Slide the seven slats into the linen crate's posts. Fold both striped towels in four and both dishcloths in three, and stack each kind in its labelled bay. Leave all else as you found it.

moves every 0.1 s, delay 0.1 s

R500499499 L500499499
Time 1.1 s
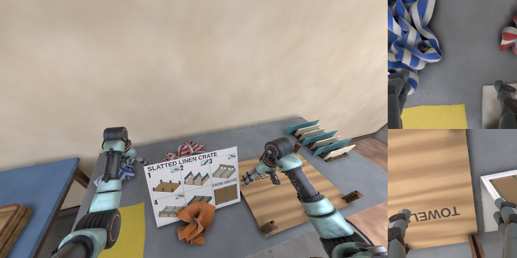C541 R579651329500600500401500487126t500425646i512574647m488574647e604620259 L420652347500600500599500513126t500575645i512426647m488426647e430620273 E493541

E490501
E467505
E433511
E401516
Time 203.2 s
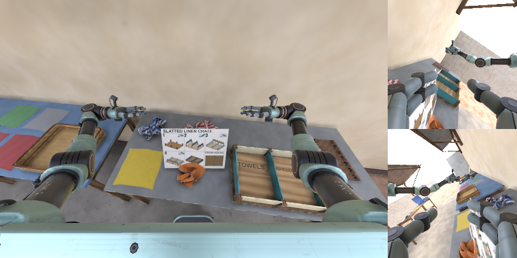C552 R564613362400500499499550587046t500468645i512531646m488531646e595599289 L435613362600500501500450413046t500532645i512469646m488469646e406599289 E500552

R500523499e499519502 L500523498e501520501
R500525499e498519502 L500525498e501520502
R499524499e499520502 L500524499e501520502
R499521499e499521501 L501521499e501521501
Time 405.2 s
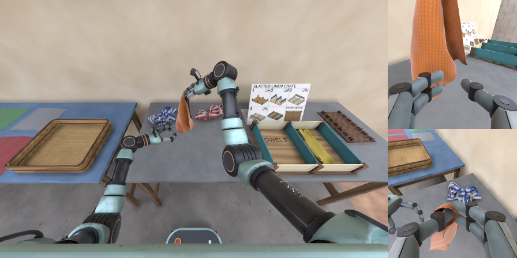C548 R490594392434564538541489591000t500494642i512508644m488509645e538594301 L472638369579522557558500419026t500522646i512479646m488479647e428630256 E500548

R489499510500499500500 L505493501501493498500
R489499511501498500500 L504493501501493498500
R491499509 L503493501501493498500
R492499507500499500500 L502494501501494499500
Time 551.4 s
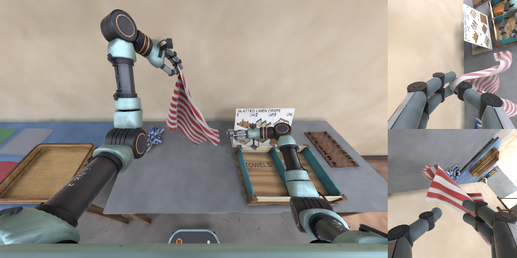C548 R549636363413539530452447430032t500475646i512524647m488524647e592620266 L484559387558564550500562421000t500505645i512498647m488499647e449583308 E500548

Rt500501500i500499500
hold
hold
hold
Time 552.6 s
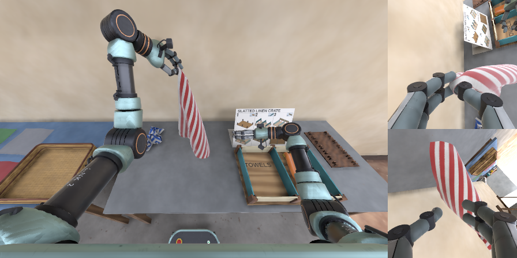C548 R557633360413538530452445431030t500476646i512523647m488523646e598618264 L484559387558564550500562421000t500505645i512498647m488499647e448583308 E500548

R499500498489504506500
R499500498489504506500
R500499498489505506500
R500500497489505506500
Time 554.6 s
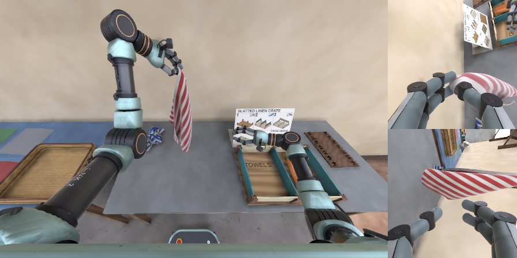C548 R556634358410525536478403513030t500476646i512523647m488523646e599620257 L484559387558564550500562421000t500505645i512498647m488499647e448583308 E500548

R499502498489504506500
R498502498489504506500
R497502498489505506500
R498502498489505506500
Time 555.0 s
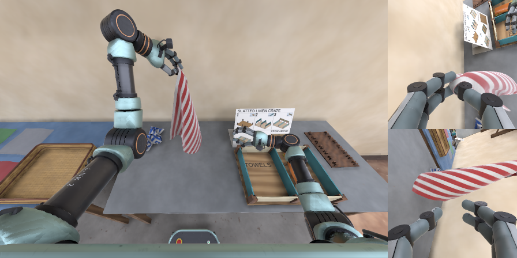C548 R556636358411523538489406531030t500476646i512523647m488523646e599621256 L484559387558564550500562421000t500505645i512498647m488499647e448583308 E500548

R498502498490505506500
R498501498494503504500
R499500499498501501500
hold
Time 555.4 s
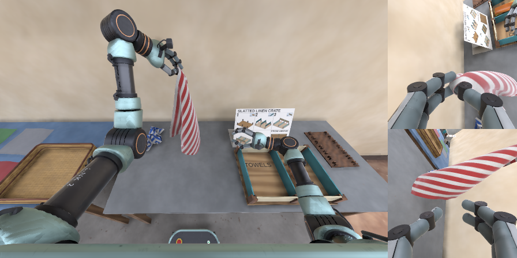C548 R555637357411522541498410544030t500476646i512523647m488523646e598621254 L484559387558564550500562421000t500505645i512498647m488499647e448583308 E500548

hold
hold
R499501499496502502500
R498502498491504505500
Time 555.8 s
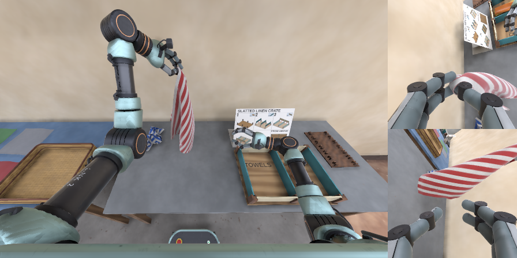C548 R555637357411522541498410544030t500476646i512523647m488523646e598621254 L484559387558564550500562421000t500505645i512498647m488499647e448583308 E500548

R497503498488505506500
R497504498489505506500
R497505498489505506500
R497505498489505506500
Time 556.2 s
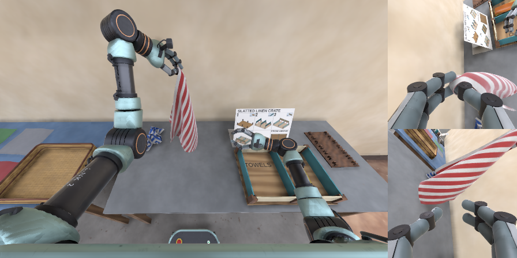C548 R554638357412521543508418557030t500476646i512523647m488523646e597622253 L484559387558564550500562421000t500505645i512498647m488499647e448583308 E500548

R496504499489505506500
R496504499489505506500
R496505498489505506500
R496506498489505506500
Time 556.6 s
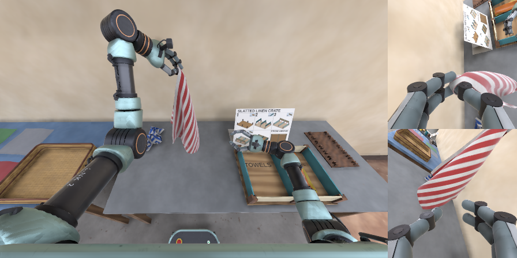C548 R553640357414521546520430568030t500476646i512523647m488523646e596623251 L484559387558564550500562421000t500505645i512498647m488499647e448583308 E500548

R496506498488505507500
R496506499489505506500
R496507499489505506500
R495507499489505506500
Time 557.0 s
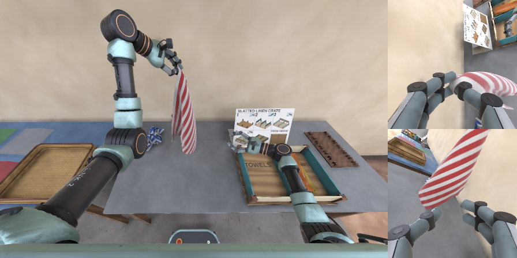C548 R551643357415521549531445577030t500476646i512523647m488523646e594625249 L484559387558564550500562421000t500505645i512498647m488499647e448583308 E500548

R495508498489504506500
R495508498489505506500
R495508498489505506500
R494508499489505506500
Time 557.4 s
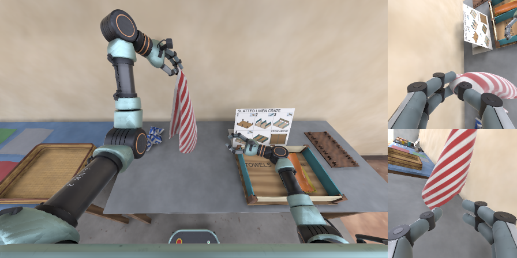C548 R550647357417522551541461583030t500476646i512523647m488523646e592626248 L484559387558564550500562421000t500505645i512498647m488499647e449583308 E500548

R494509499489505506500
R494510499489505506500
R494510499489505506500
R493510499489505506500
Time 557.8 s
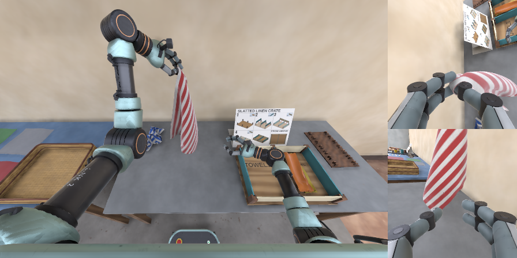C548 R548650357419523553549477584030t500476646i512523647m488523646e589627247 L484559387558564550500562421000t500505645i512498647m488499647e449583308 E500548

R494509498490504505500
R495507498492503504500
R496505499494502503500
R498504499496502502500
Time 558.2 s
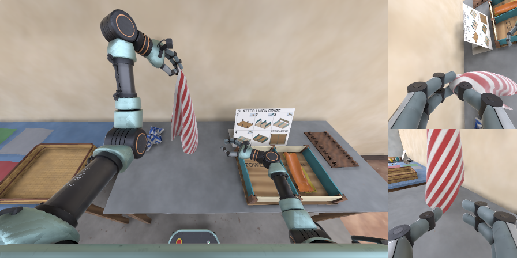C548 R545655357420524555556496583030t500476646i512523647m488523646e586629246 L484559387558564550500562421000t500505645i512498647m488499647e449583308 E500548

hold
R499500499
R499499499500500500500
hold
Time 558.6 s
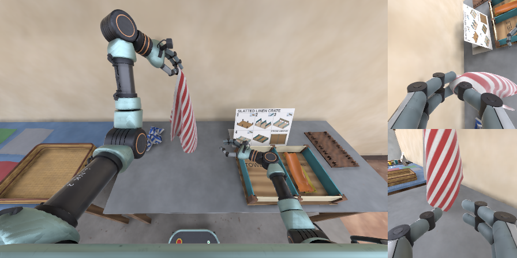C548 R544656357421525555557500582030t500476646i512523647m488523646e585629246 L484559387558564550500562421000t500505645i512498647m488499647e449583308 E500548

R500499499
hold
hold
hold
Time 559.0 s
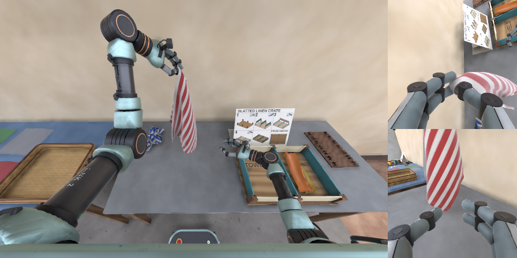C548 R544656357421525555557500582030t500476646i512523647m488523646e585629246 L484559387558564550500562421000t500505645i512498647m488499647e449583308 E500548

hold
hold
hold
hold
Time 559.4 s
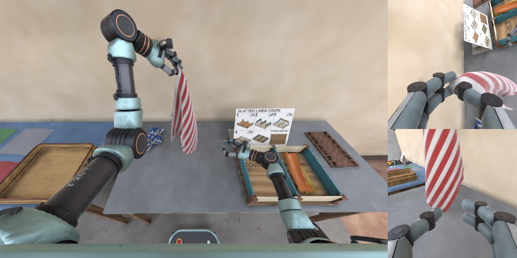C548 R544656357421525555557500582030t500476646i512523647m488523646e585629246 L484559387558564550500562421000t500505645i512498647m488499647e449583308 E500548

hold
hold
L500499498499499500500
L500499499498497498500
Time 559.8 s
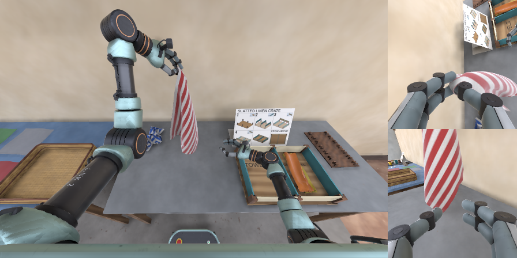C548 R544656357421525555557500582030t500476646i512523647m488523646e585629246 L484559387558564550500562421000t500505645i512498647m488499647e449583308 E500548

L500499499497496497500
L500500499495495496500
L501499499494493495500
L502499499493491493500
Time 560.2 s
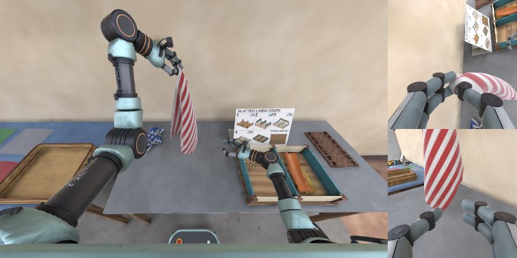C548 R544656357421525555557500582030t500476646i512523647m488523646e585629246 L484559387557565550507557418000t500505645i512498647m488499646e449583308 E500548

L502499499492491493500
L502499499492491493500
L502499499493491493500
L501500499493491493500
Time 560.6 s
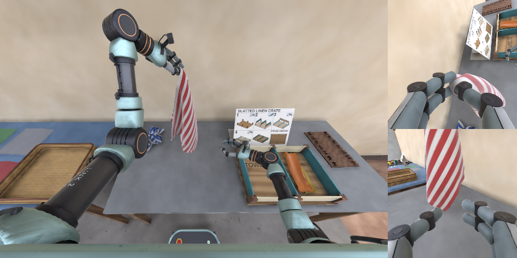C548 R544656357421525555557500582030t500476646i512523647m488523646e585629246 L485559387557565550521548415000t500505645i512498647m488499646e450583308 E500548

L501499499492491493500
L502499499492491493500
L502499499492491493500
L502499499492491493500
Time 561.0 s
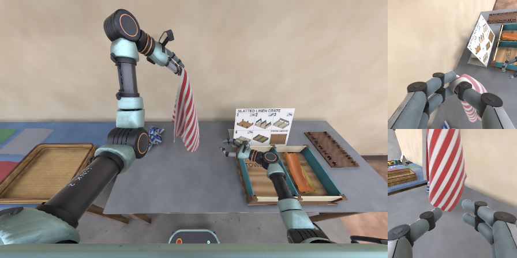C548 R544656357421525555557500582030t500476646i512523647m488523646e585629246 L486559388557565551538534414000t500505645i512498647m488500646e450583308 E500548

L502499499493492493500
L502499499493492493500
L502499499492491493500
L501499499492491493500
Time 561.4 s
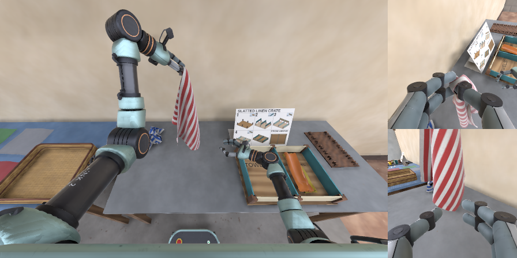C548 R544656357421525555557500582030t500476646i512523647m488523646e585629246 L487559388557564551552520417000t500505645i512498647m488500646e451583308 E500548

L501499499492491493500
L501499499492491493500
L502499499493491493500
L502499499493491493500
